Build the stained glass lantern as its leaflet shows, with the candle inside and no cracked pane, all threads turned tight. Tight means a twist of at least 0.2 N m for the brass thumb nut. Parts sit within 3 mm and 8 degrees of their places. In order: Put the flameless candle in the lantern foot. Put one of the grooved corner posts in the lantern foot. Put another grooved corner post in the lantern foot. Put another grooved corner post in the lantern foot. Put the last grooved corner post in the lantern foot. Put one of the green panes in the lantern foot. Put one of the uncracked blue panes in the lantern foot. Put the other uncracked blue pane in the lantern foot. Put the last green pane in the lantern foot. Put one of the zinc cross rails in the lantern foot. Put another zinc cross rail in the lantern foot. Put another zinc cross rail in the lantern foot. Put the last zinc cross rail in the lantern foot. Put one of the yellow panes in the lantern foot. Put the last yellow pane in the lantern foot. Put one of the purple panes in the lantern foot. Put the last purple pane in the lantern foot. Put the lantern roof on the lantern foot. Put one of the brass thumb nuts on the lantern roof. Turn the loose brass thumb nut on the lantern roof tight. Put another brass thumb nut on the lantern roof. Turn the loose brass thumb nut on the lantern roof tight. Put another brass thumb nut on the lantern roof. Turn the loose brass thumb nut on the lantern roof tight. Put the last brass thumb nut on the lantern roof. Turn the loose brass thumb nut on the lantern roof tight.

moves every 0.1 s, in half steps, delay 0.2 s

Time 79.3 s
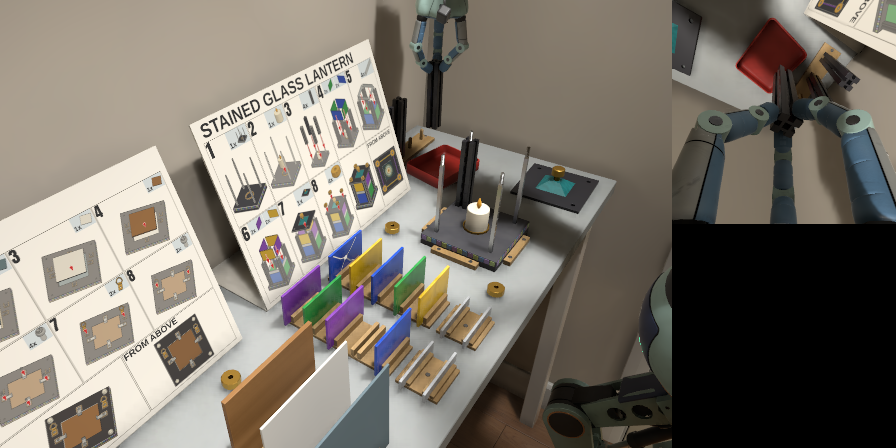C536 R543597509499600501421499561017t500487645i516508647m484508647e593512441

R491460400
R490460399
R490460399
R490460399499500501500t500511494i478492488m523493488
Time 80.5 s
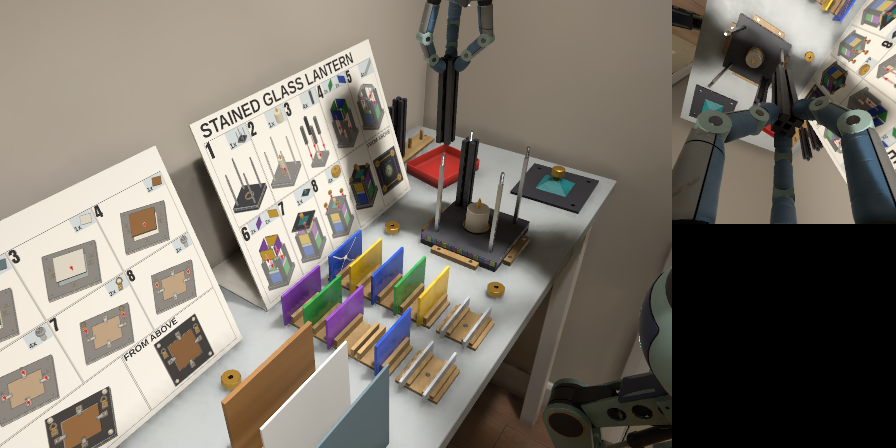C536 R538576451498600502421497561017t500487645i516509647m484508647e614495410

hold
hold
R499508501500502500500
R498516504
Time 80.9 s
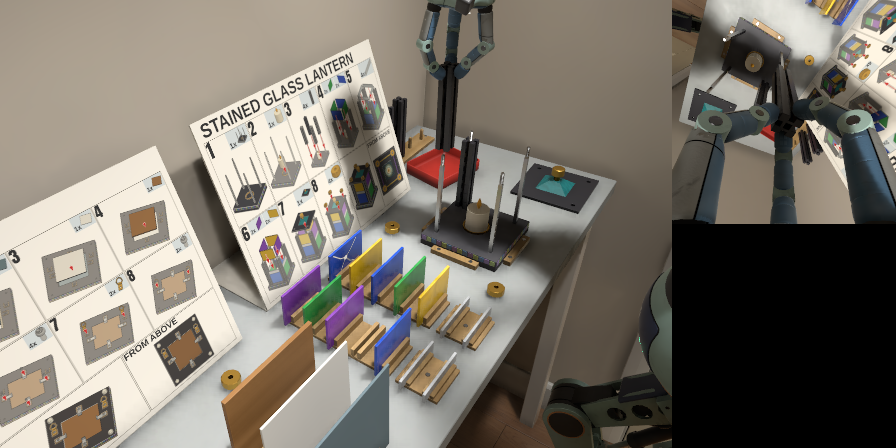C536 R538577450497600501421497561017t500487645i516509647m484509647e614495409

R498518504500502500500
R499514501
R500512500
R501512499t500509496i477492487
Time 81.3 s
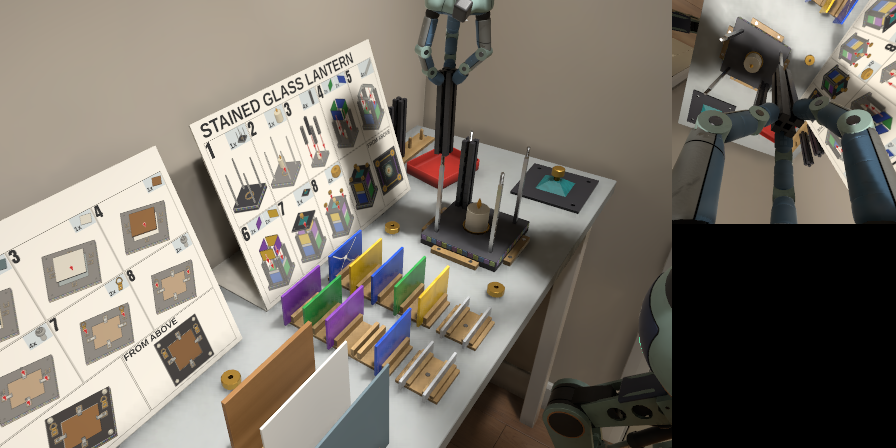C536 R538580451497600501421497562017t500487645i516509647m484509646e613496410

hold
R500502500
hold
hold
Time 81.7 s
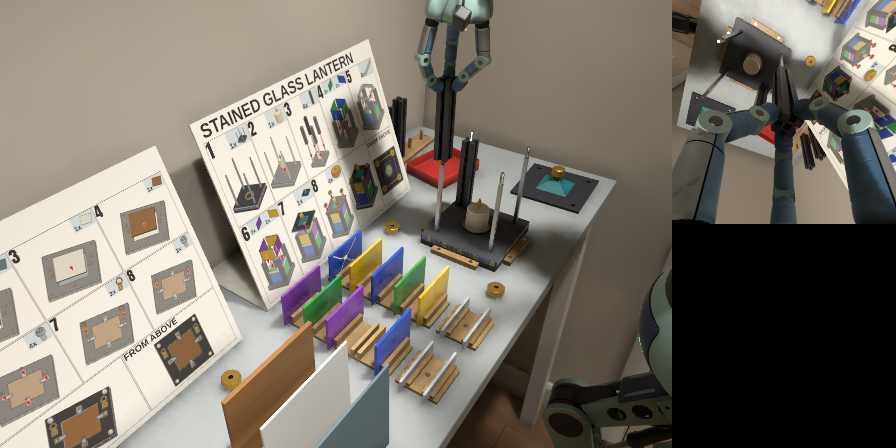C536 R538583451497600501422497562017t500487645i516509647m484509647e613496410

R501512499501500501500
R503526497503500503500
R504536496503498503500
R504544496503498503500
R503560497
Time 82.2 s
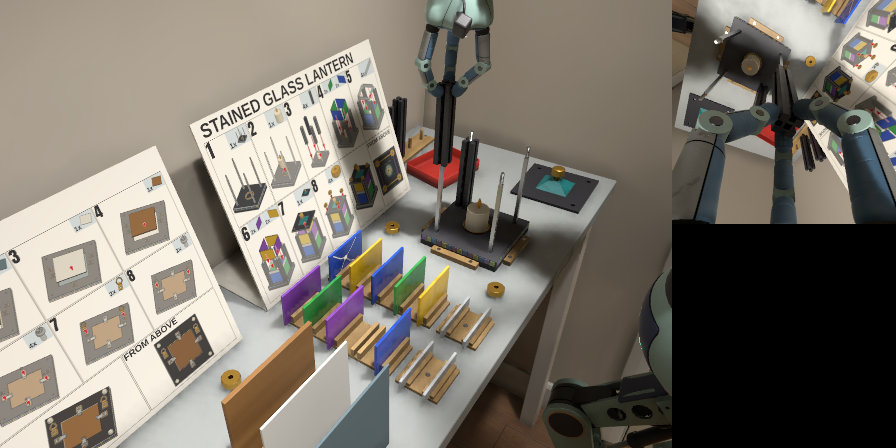C536 R538585450496600502422496562017t500487645i516509647m484509647e613496410

R500576500
R499584501
R500584500t500508496i476492487m524495488
R501574499
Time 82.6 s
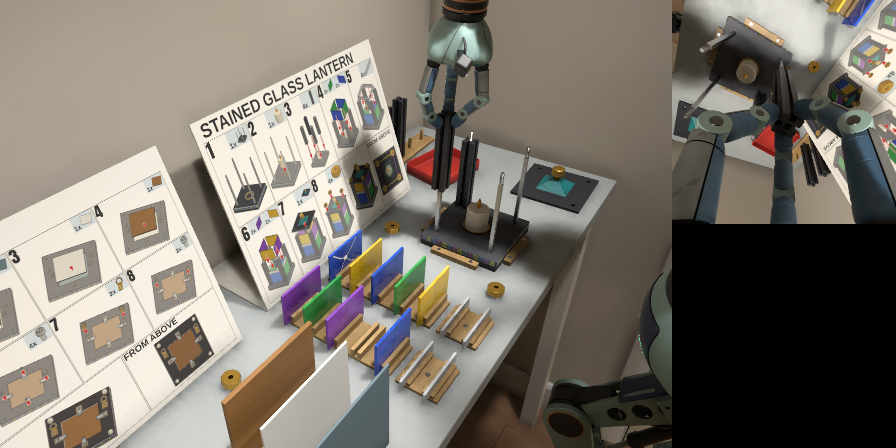C536 R538599450495600503421494561017t500487645i516509647m484509646e609497412

R501556499
R500540500
R500528500
R500514500
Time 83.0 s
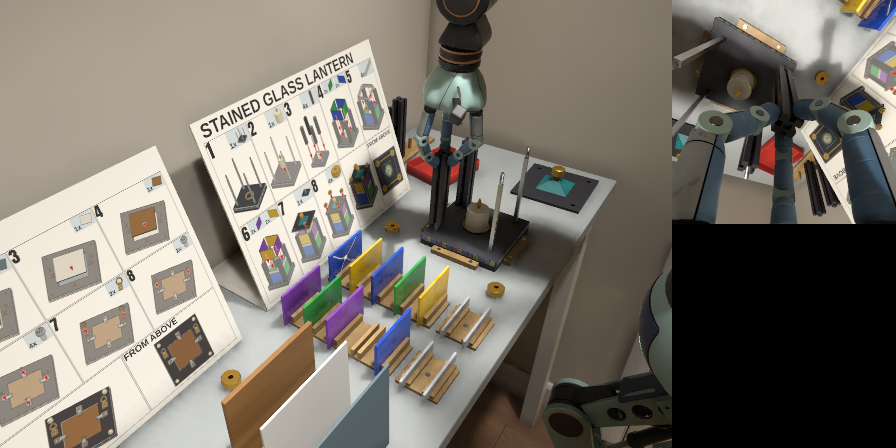C536 R538615450495600503421494561017t500487645i516509647m484509647e602499416

hold
Rt500507497
hold
Rt500505498i482493491m519496492
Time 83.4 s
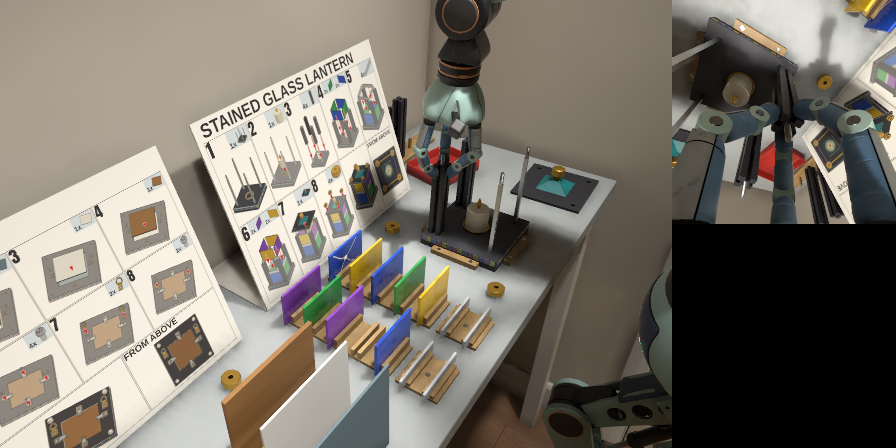C536 R539619450495600503421494561019t500487646i517509647m483509647e600500417

Rt500502499i493498497m507499497
Rt500499500i501501500m499501500
Rt500497500i502502500m497502500
Rt500495500i504502500m496502500
Rt500489500i507504499m493504499
hold
Rt500493501i503502500m498502500
hold
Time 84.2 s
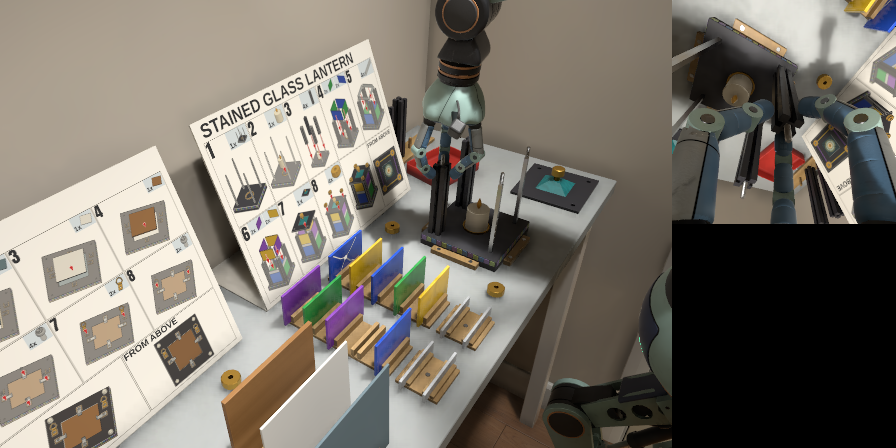C536 R538619450495600503421494561031t500479646i521512647m478512646e600500417

Ri499499500
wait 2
R500484500
R500466500t500499500
R500452500
